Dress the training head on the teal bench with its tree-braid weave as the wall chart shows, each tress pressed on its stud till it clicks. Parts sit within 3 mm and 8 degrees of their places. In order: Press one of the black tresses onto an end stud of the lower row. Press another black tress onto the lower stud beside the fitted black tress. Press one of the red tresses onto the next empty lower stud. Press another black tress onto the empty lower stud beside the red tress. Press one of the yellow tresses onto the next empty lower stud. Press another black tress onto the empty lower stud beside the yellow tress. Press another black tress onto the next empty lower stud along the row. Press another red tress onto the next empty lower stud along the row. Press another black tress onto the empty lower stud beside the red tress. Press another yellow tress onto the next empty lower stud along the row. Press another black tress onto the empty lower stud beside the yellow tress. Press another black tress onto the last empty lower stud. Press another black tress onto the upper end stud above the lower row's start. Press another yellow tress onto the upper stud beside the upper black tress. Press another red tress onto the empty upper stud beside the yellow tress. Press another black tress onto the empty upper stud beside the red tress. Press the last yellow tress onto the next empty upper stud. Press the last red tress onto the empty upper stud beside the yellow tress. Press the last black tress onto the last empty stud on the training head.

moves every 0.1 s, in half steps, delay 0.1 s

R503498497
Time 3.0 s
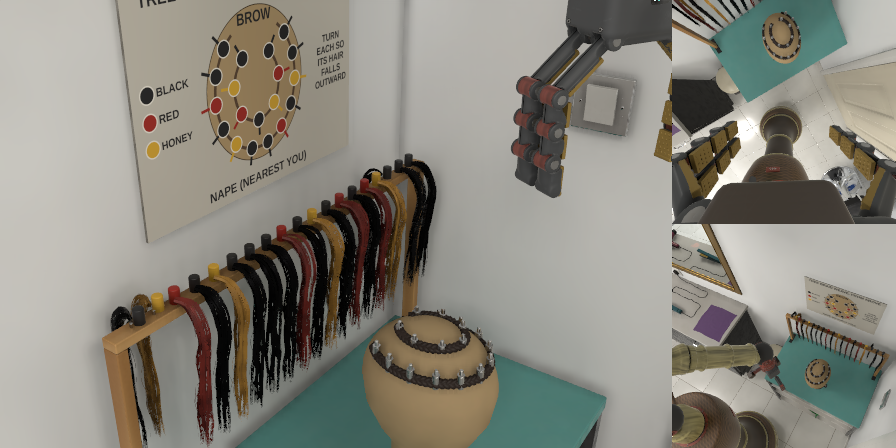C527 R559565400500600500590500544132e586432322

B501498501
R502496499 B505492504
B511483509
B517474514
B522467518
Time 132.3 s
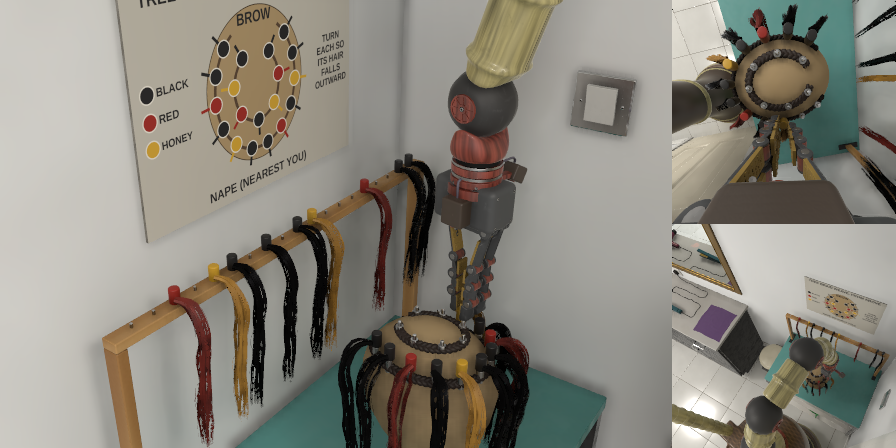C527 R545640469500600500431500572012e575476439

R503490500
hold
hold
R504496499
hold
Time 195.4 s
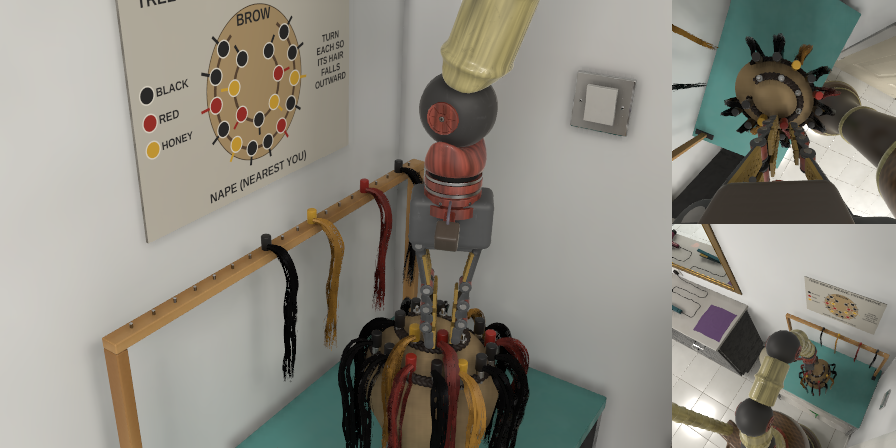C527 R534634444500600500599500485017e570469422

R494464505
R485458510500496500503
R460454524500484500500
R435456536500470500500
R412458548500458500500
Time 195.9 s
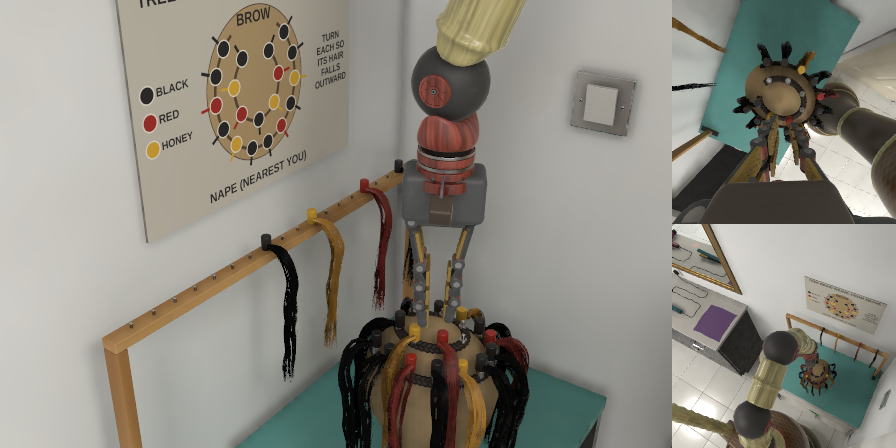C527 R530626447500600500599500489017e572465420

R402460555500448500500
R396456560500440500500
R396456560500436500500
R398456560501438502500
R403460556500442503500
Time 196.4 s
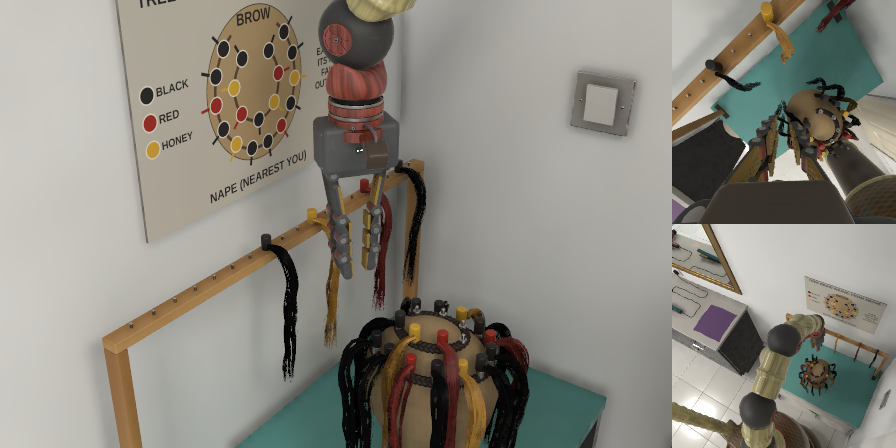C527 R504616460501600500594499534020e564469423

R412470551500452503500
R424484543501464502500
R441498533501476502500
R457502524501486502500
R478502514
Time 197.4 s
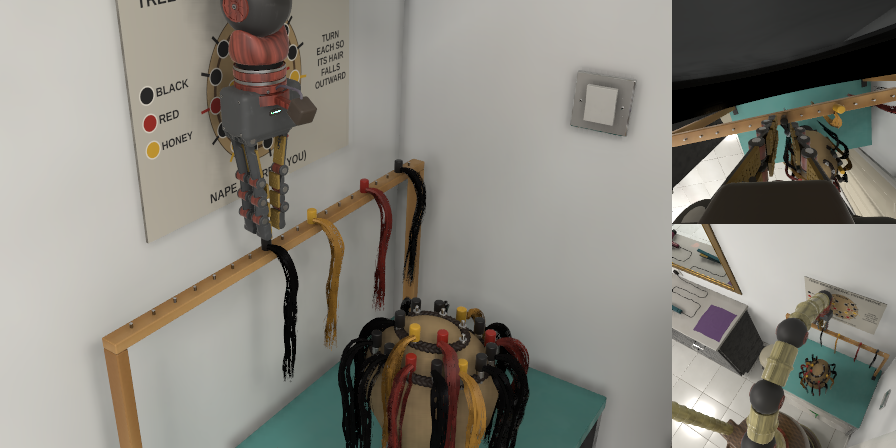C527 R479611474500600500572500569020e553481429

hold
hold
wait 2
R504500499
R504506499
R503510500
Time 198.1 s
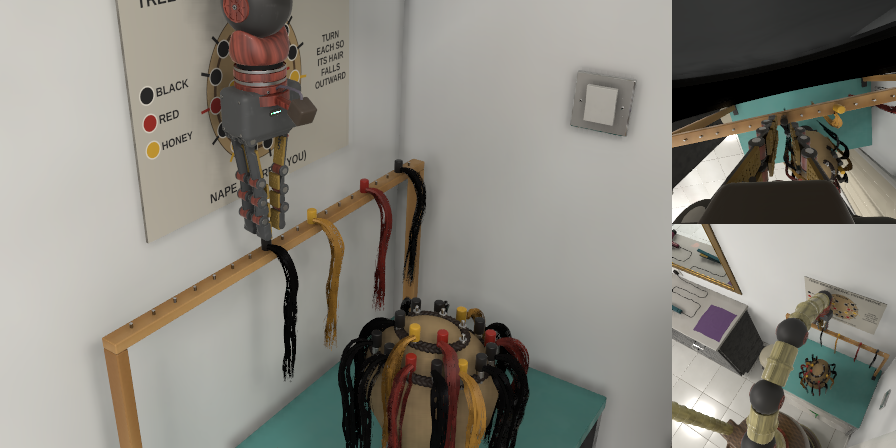C527 R478611474500600500573500569020e553482429

R503510500
R503510500
R504510499
hold
R504500499
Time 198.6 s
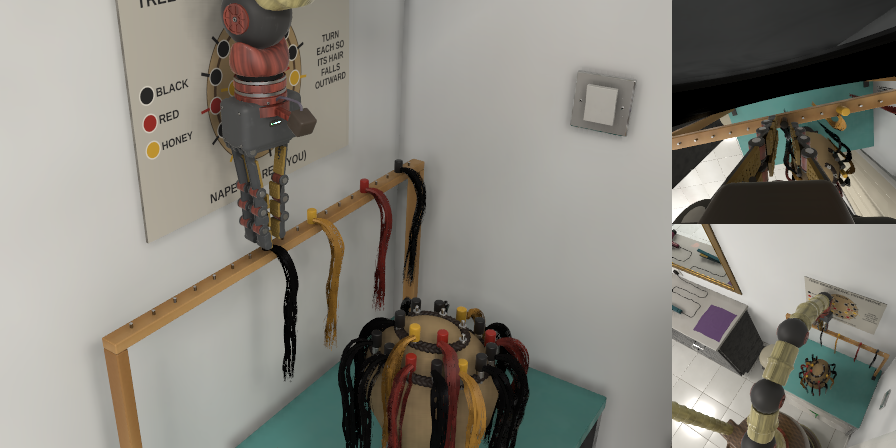C527 R478615474500600500573500569020e552484430

hold
R504498499500500500480
R503496500
hold
hold
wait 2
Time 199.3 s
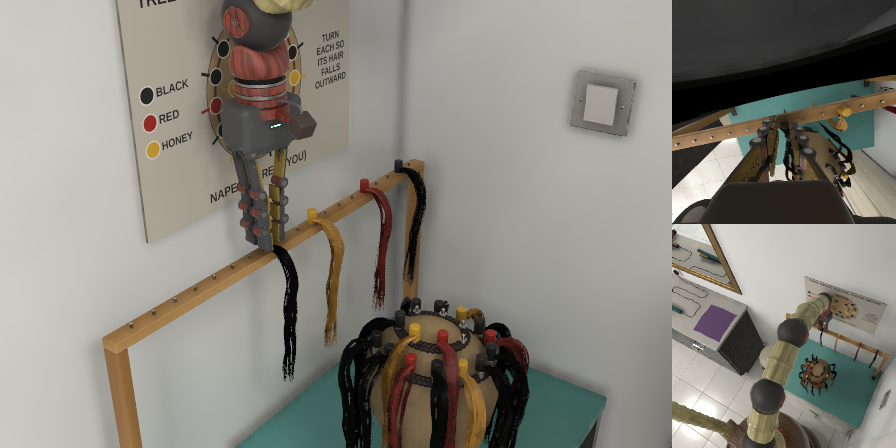C527 R478615474500600500573500569015e552484430

hold
hold
hold
hold
hold
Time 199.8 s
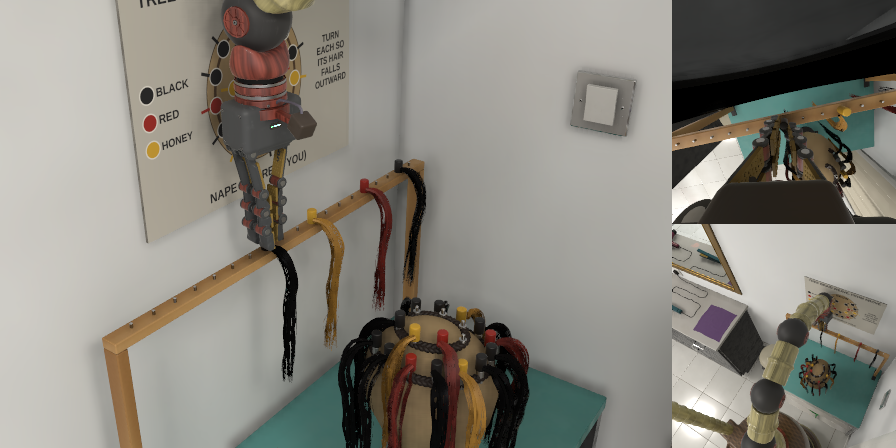C527 R478615474500600500573500569012e552484430

hold
R504490499
R504484499
R507472496
R516468491
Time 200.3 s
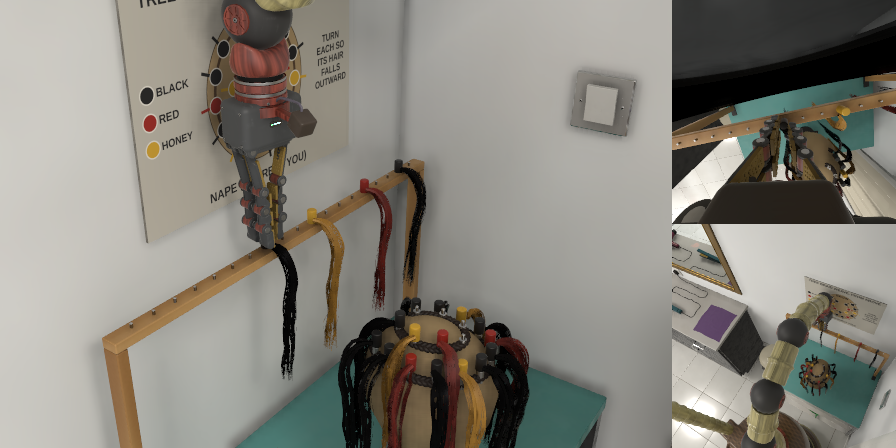C527 R478614474500600500573500569012e552483430

R534470475
R555482457
R567496431
R568506411
R568514395
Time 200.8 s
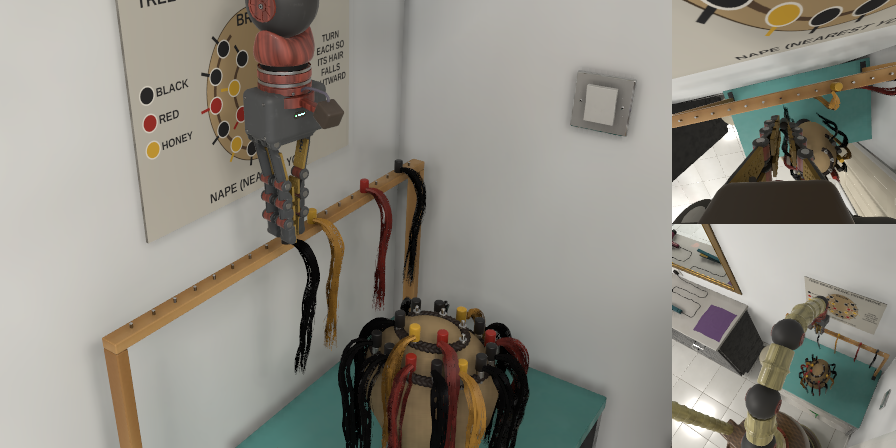C527 R488610466499600501573500569012e559473425

R569518391
R577518397
R590518408
R607518425
R619518441
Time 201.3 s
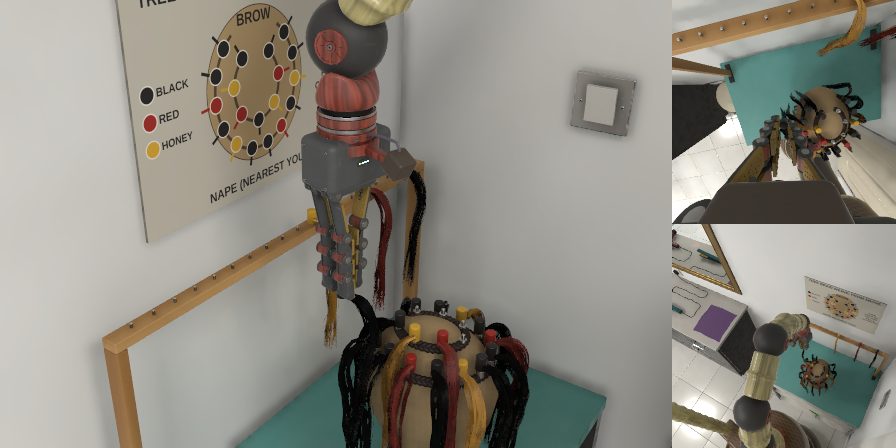C527 R506615440500600501573499569012e566463413

R626518464
R627518487
R620516515499502498500
R607516534
R580516549
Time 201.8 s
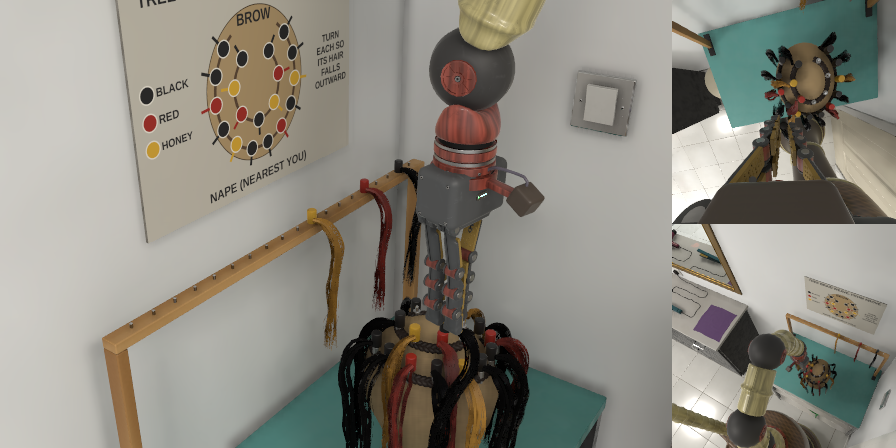C527 R537620433499600500573500568012e578458412

R550520554
R510522550
R479526543
R470526529
R479526518
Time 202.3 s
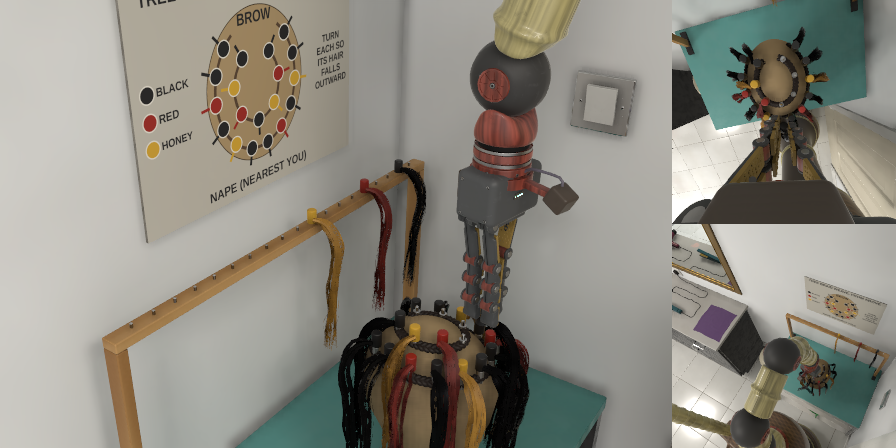C527 R545626446500600500573500568012e579462421

R491518508
R498508504
R503502503
R504500502
R503500500
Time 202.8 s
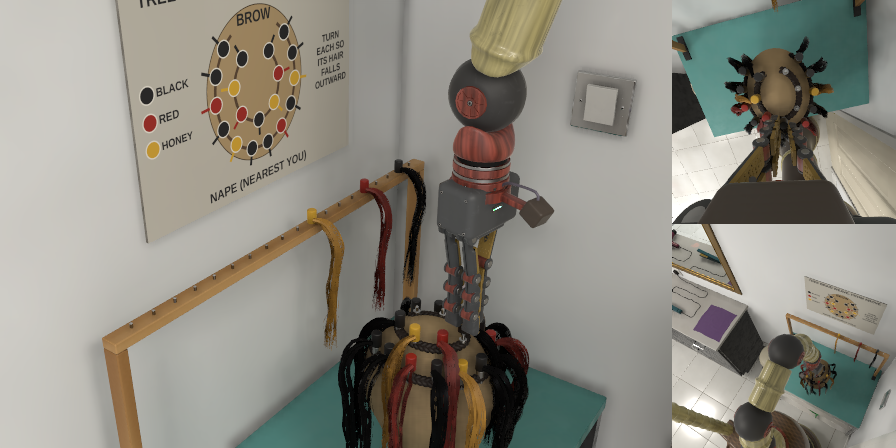C527 R542631448500600500573500568012e576466424

R500502500
R502506499
R503508500
hold
hold
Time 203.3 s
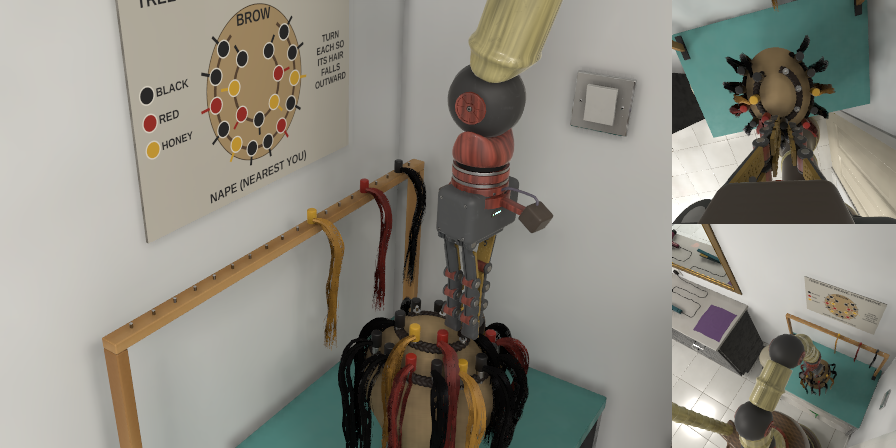C527 R542633448500600500573500568012e575467424

hold
hold
hold
hold
hold
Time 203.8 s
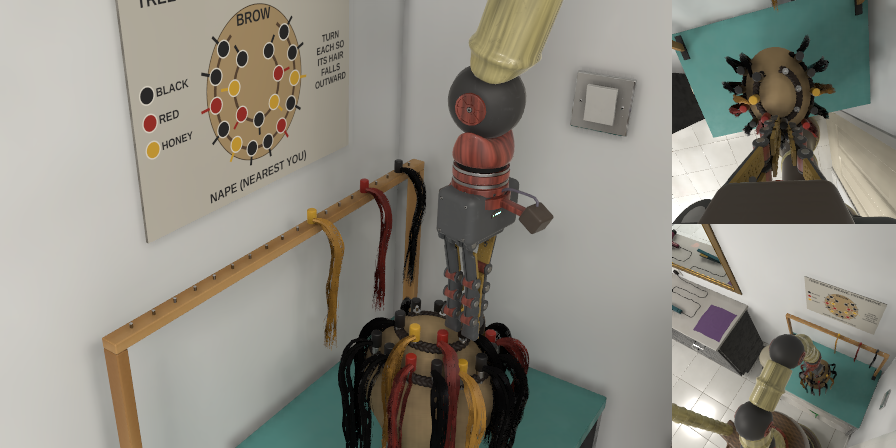C527 R542633448500600500573500568012e575468424

hold
hold
hold
hold
hold
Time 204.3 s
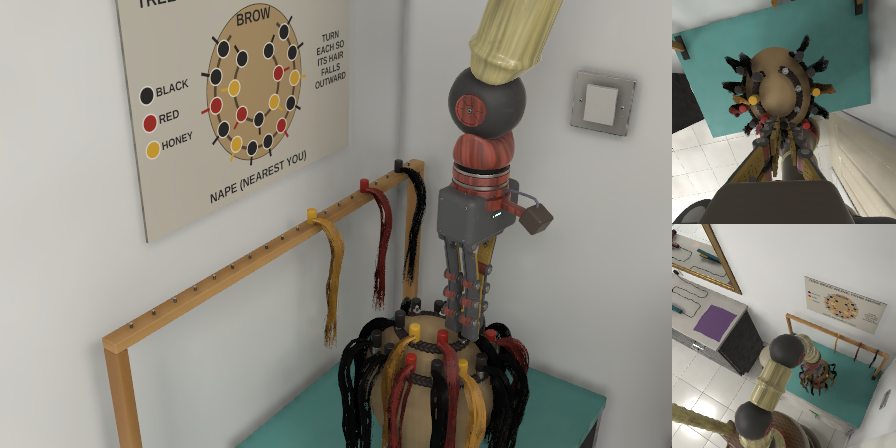C527 R542633448500600500573500568012e575468424

hold
R503502500
R504508502
R504512502
R504512502
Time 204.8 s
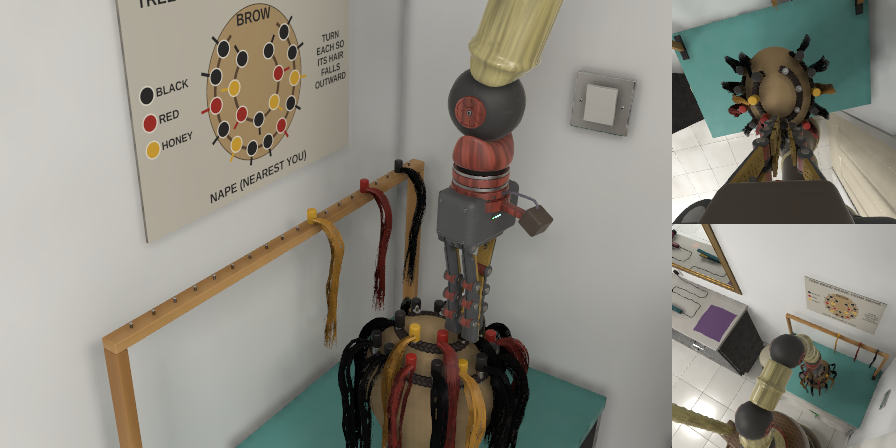C527 R542634448500600500573500568012e574468425

R504512502
R504510502
R504504502
R504498502
R504494502
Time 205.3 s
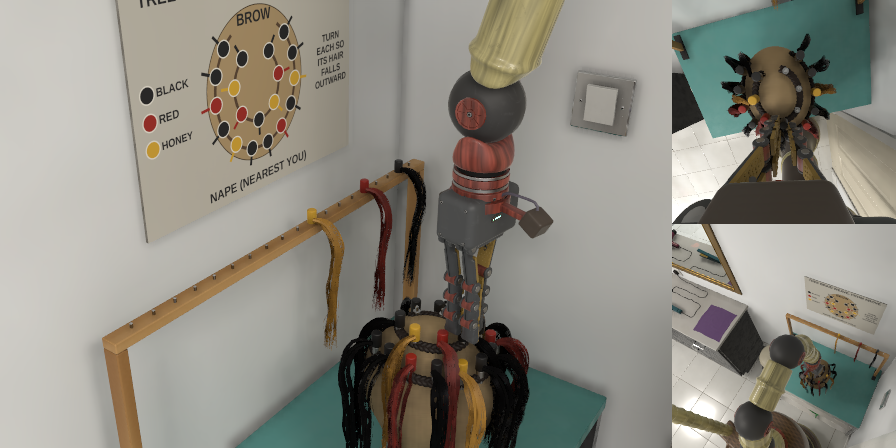C527 R542634448500600500573500568012e574469425

R504490502
hold
hold
R504496499
hold
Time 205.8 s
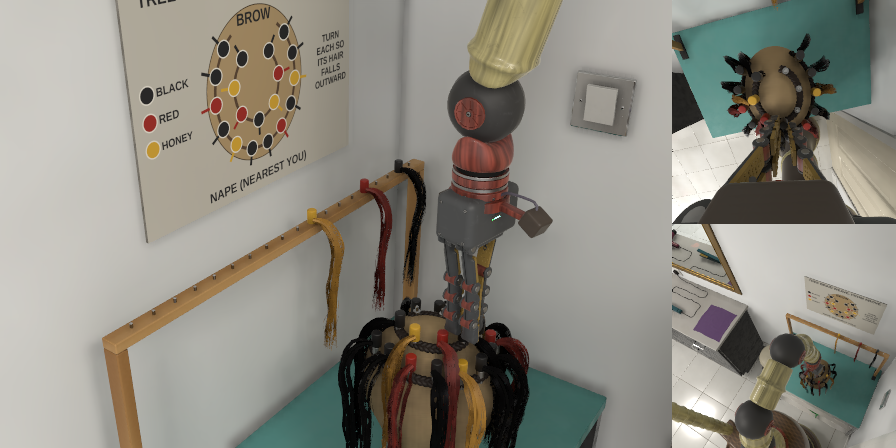C527 R542634448500600500573500568012e574468425

hold
hold
R503496500
hold
hold
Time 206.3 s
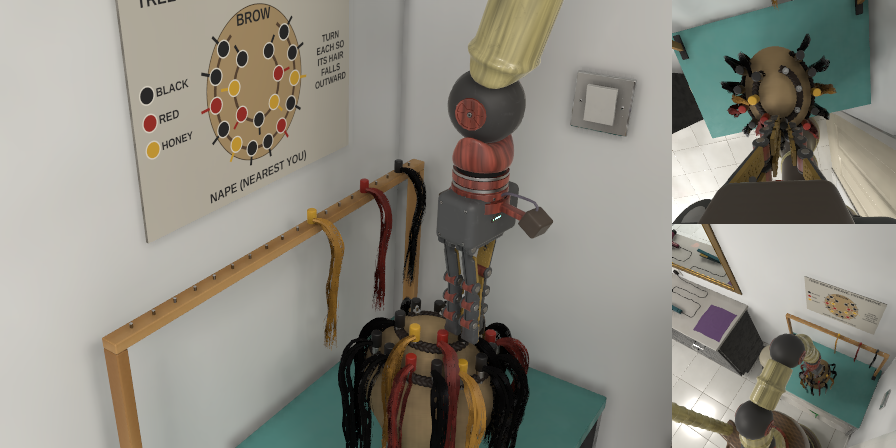C527 R542634448500600501573499568012e574468424

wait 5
R503496500500500500510
R503496500500500500505
hold
hold
hold
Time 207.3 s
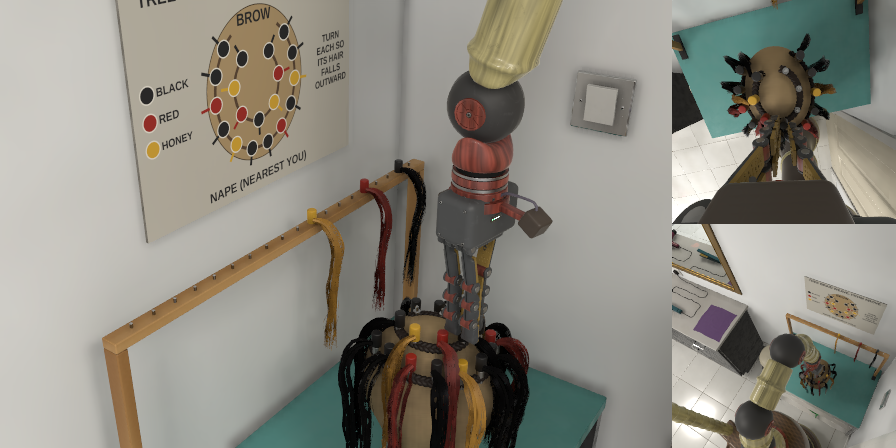C527 R542634448501600501573499568013e574468424

hold
hold
R503490500
R504480502
R498466507500500503500
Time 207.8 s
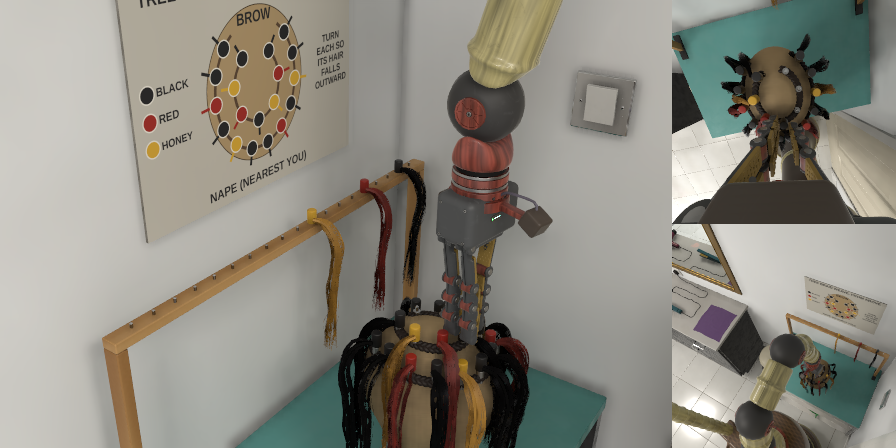C527 R542634448501600500573499568017e574468424

R489458515498500501503
R468454533500496500500
R446456553500494500500
R426460573500492500500
R417462584500490500500
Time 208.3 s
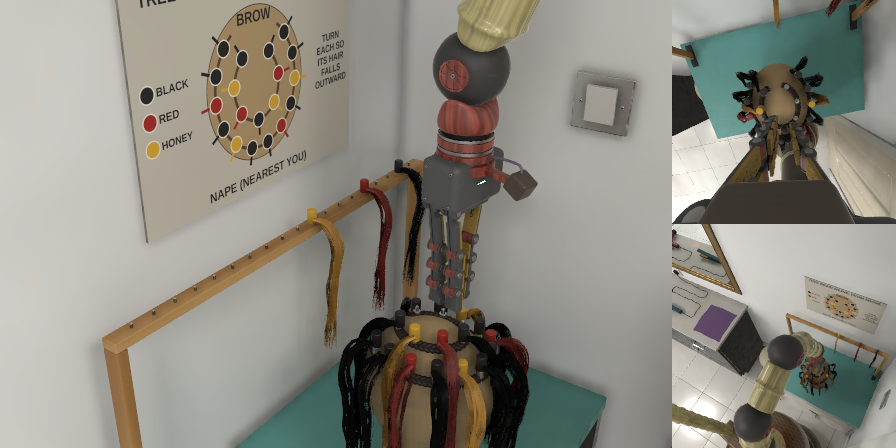C527 R536624454500600501572500570020e576464424

R411460589500488500500
R409458590500488500500
R412456591501488502500
R415458588501488502500
R421468580501490502500
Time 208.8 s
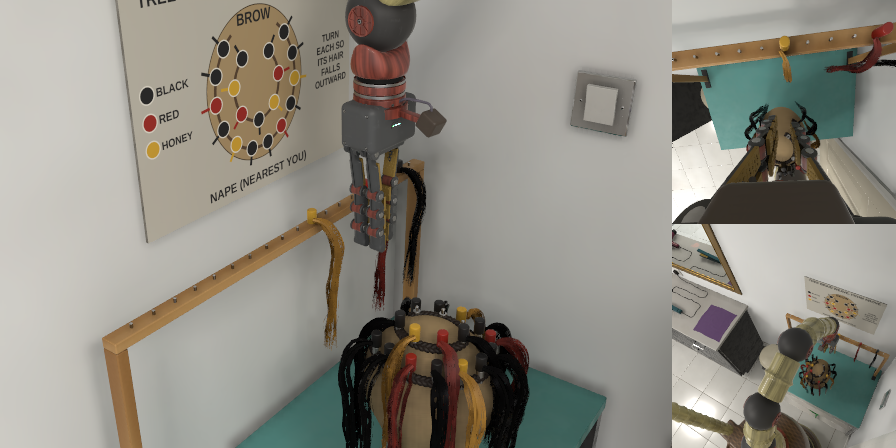C527 R512615476501600500564500576020e569469432

R429480571501492502500
R446494553
R461500540501496502500
R480504523
R491500514
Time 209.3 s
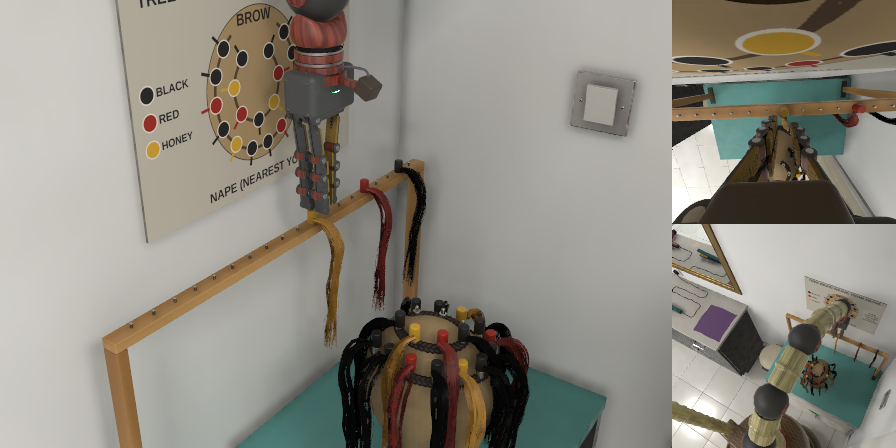C527 R495611493501600500559500580020e562480439

R498498504
hold
hold
hold
hold
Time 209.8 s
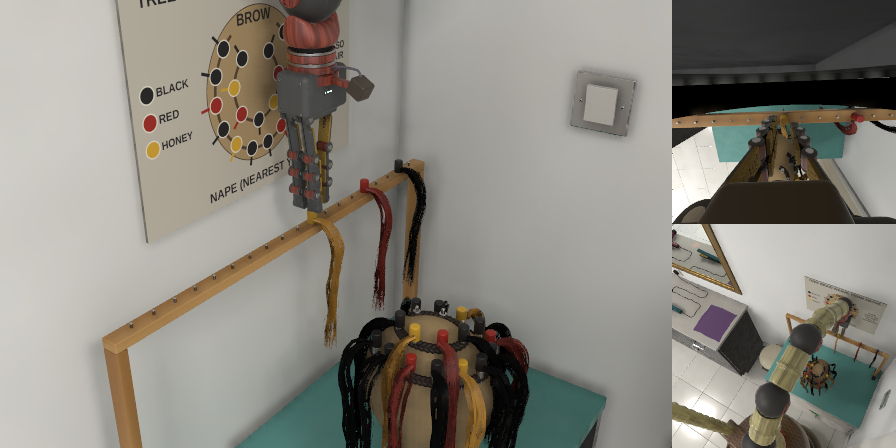C527 R493611494500600500559500581020e561482440

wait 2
R504500499
R504504499
R504508499
R503510500
R504510499
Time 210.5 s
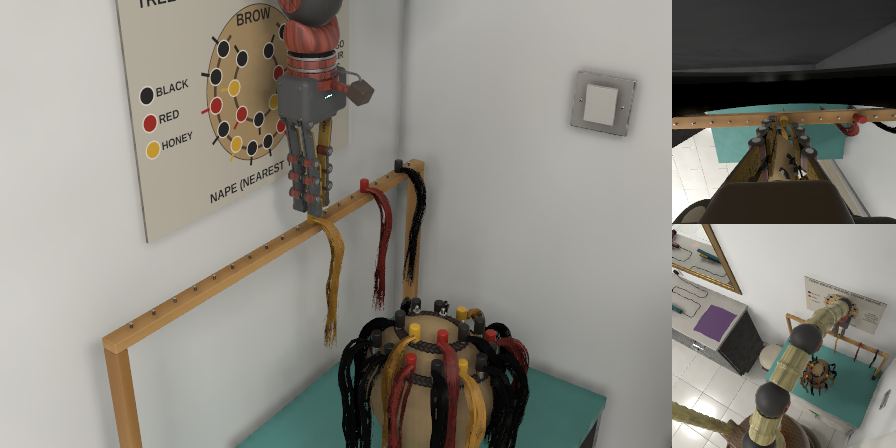C527 R493613494500600500559500581020e560482440

R504510499
hold
hold
R503498500
R504498499500500500480
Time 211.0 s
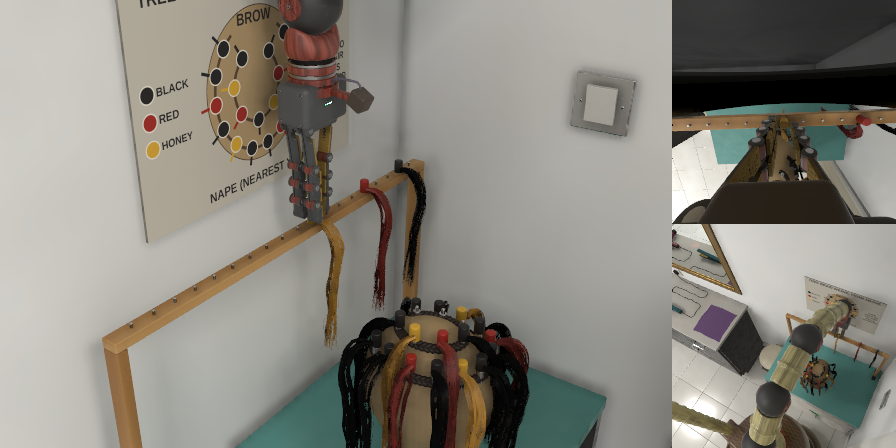C527 R493615494500600500559500581020e560484441

hold
R503496500
hold
hold
hold
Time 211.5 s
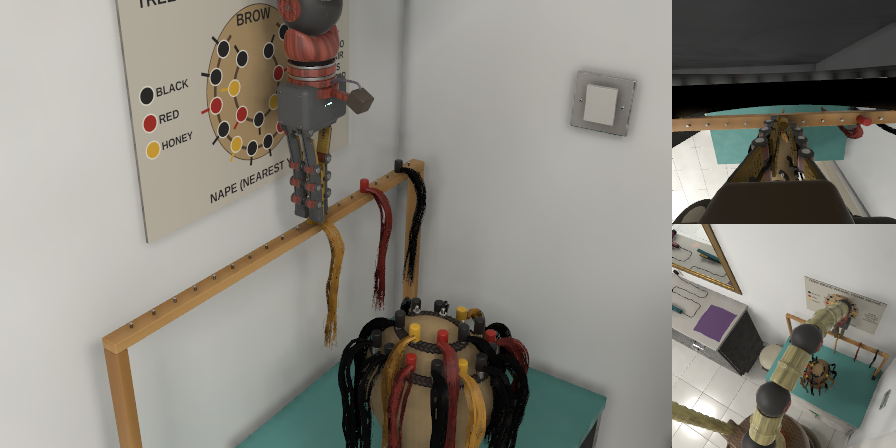C527 R493615494500600500559500581013e560484441

hold
hold
hold
hold
hold
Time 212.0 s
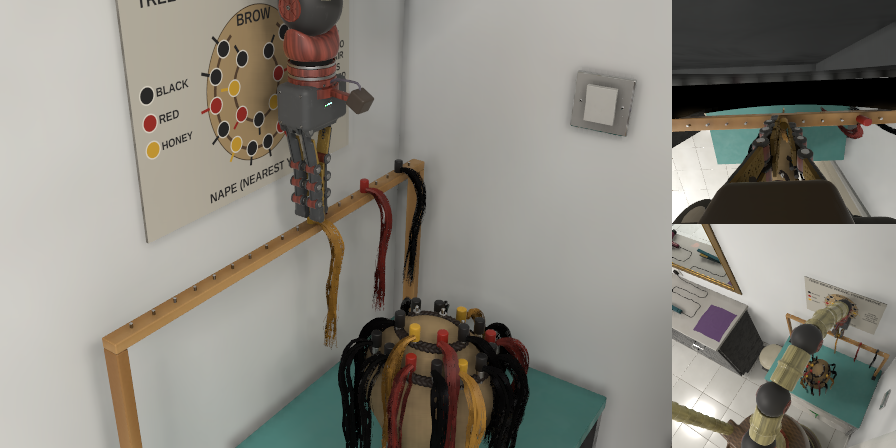C527 R493615494500600500559500581012e560484441

hold
R504490499
R504484499
R507472496
R516468491
R534470478
R556482467500498500500
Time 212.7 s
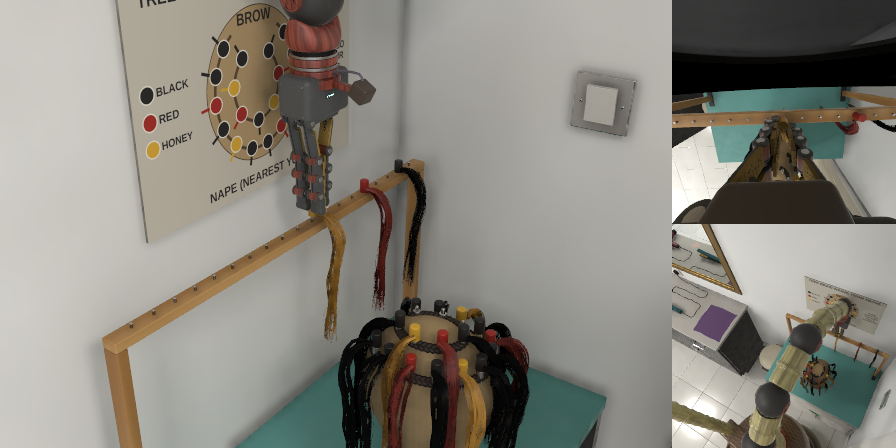C527 R494611494500600500559500581012e561480439

R581496471500488500500
R600508484500476500500
R615520492497468500500
R621524492499462498500
R622524475499460498500
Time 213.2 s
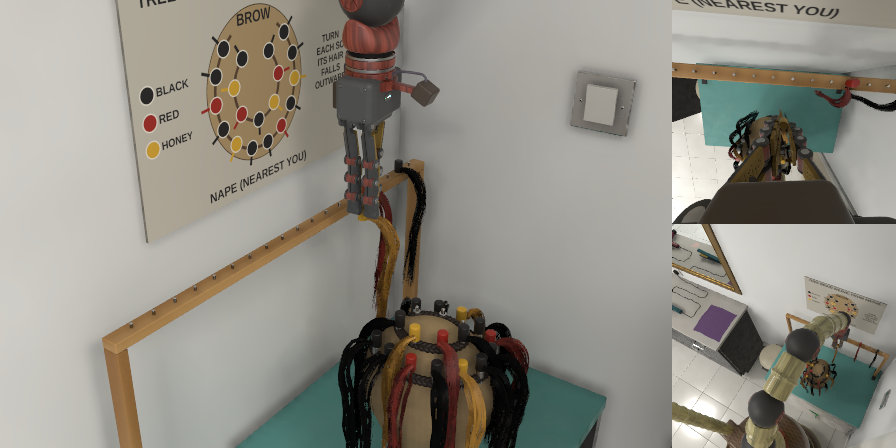C527 R515612488499600500547500588012e572470437

R618522455500458500500
R608522432502460499500
R596522418500462497500
R578520410500464497500
R560518410499468498500
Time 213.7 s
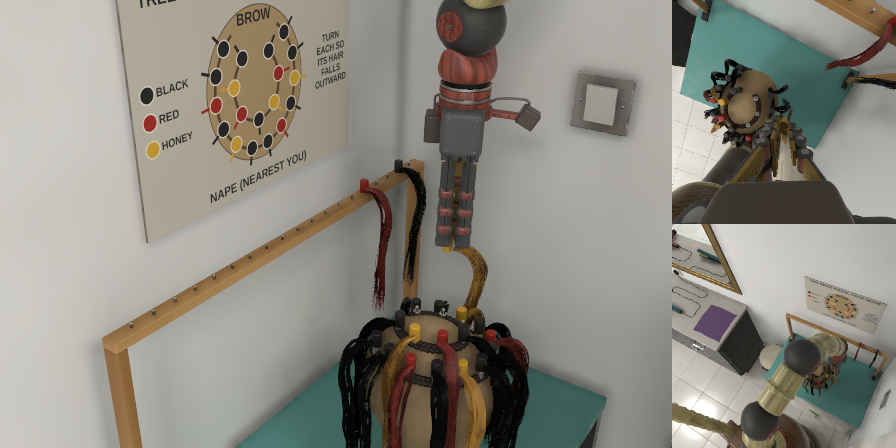C527 R543619476499600501514499599012e584463433

R538518419499472498500
R518520433499478498500
R487524458497486500500
R465528478498492501500
R462528493
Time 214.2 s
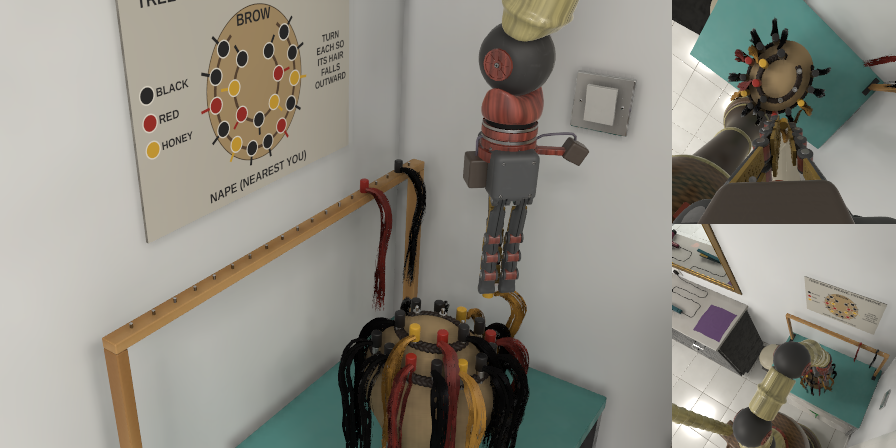C527 R550625458500600501492499600012e584462427

R473524497500498500500
R489516499
R499508498
R502502499
R503500500
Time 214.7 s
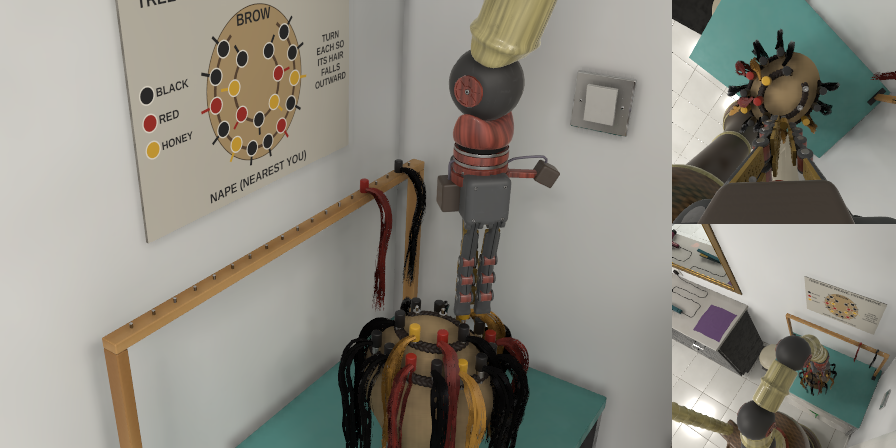C527 R544631457501600500490500599012e578467429

R501500502
R501502502
R500504500
R503506500
R504504499
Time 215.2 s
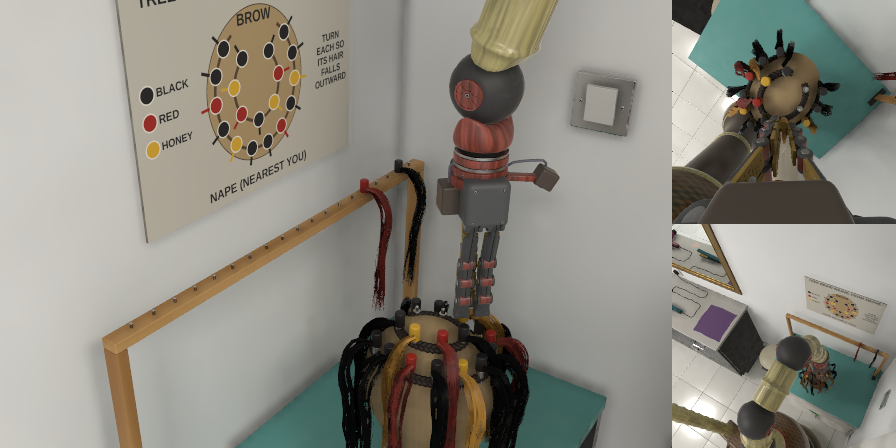C527 R543632457500600500490500599012e577468429

hold
hold
hold
hold
hold
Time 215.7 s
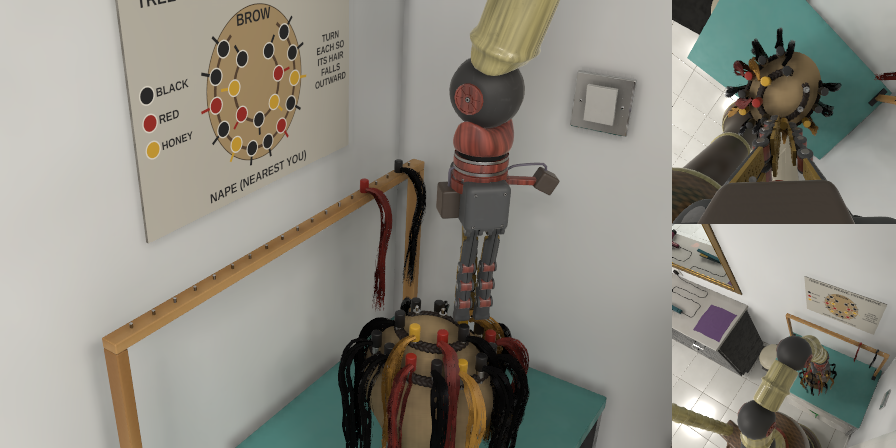C527 R543633457500600500490500599012e576469429

hold
hold
hold
hold
hold
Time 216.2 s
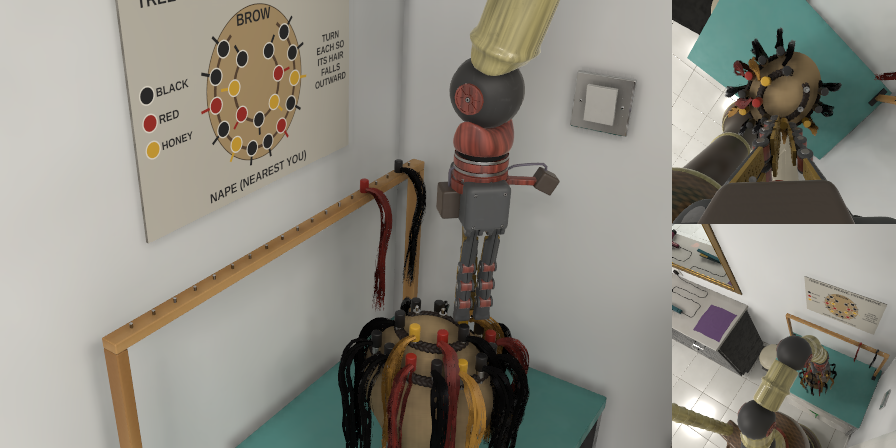C527 R544633457500600500490500599012e577469429

hold
hold
hold
hold
hold
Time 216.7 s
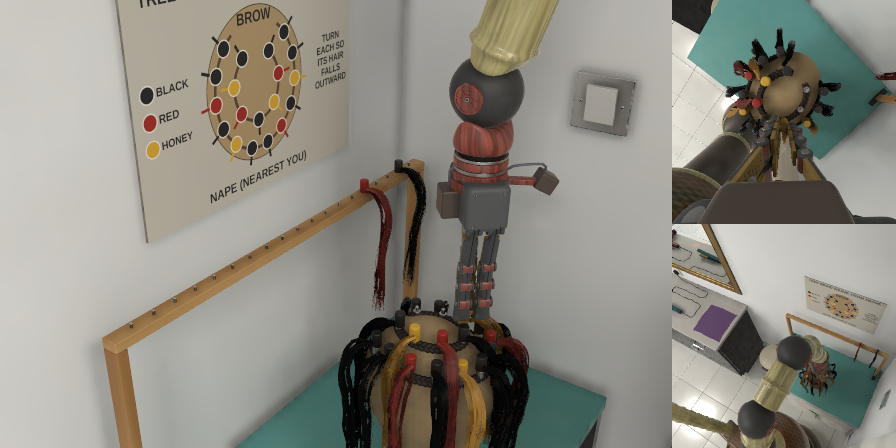C527 R543633457500600500490500599012e577469429

hold
R503502500
R504508502
R504512502
R504512502
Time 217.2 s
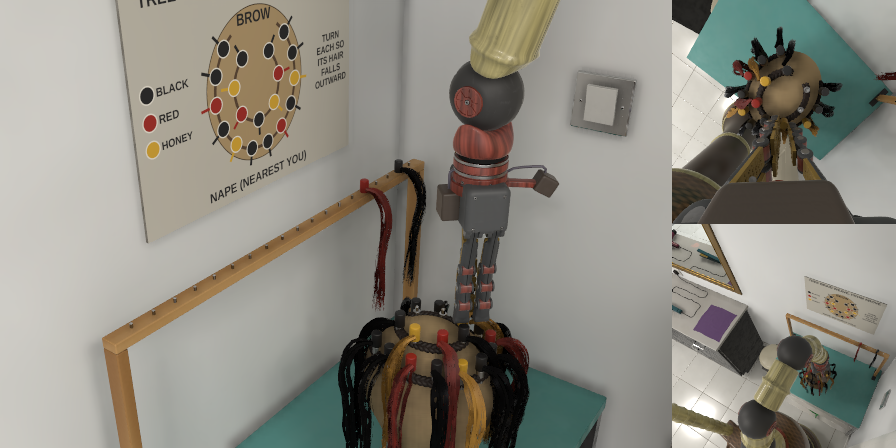C527 R544634457500600500490500599012e576470430

R504512502
R504510502
R504504502500500500500
R504498502
R504494502
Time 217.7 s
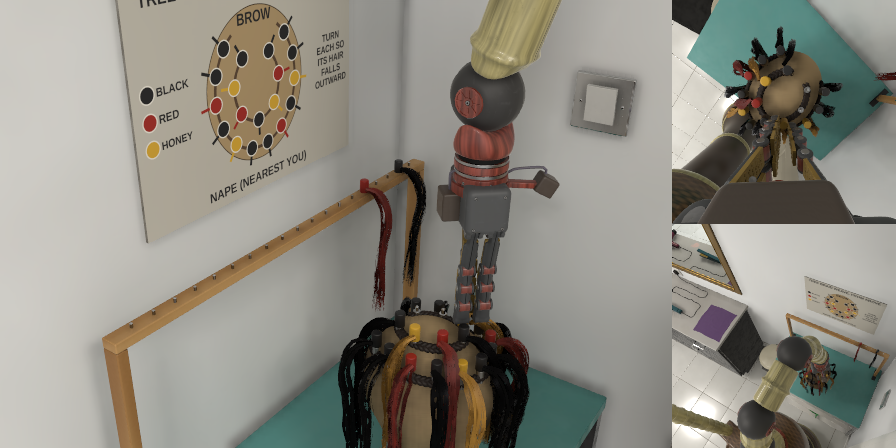C527 R544634457500600500490500599012e576470430

R504490502
hold
hold
R504496499
hold
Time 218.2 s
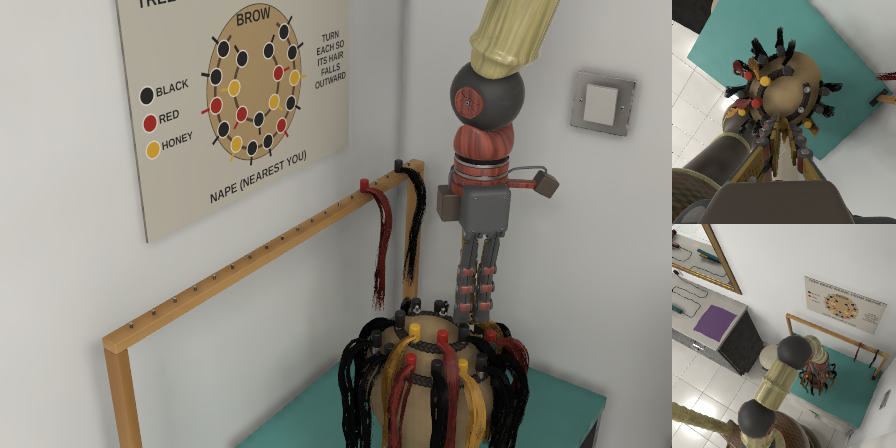C527 R544634457500600500490500599012e576469430

hold
hold
R503496500
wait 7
R503496500500500500510
R503496500500500500505
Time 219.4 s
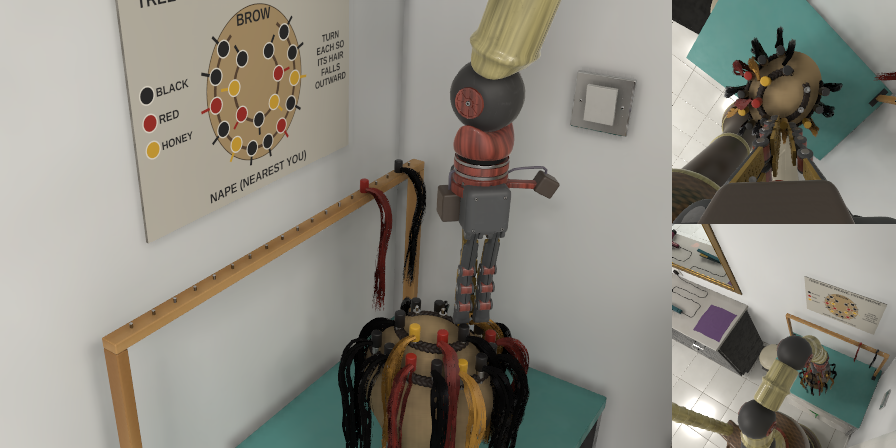C527 R544634457500600500490500599012e576470430

hold
hold
hold
hold
hold
R503490500
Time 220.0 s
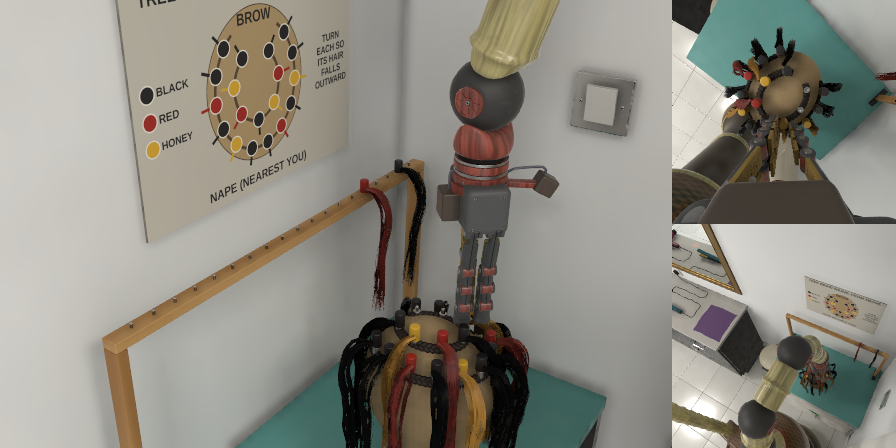C527 R543634457500600500490500599017e576469430

R504482502
R502470506
R498462513500502500503
R486456536500508500500
R475458559500516500500
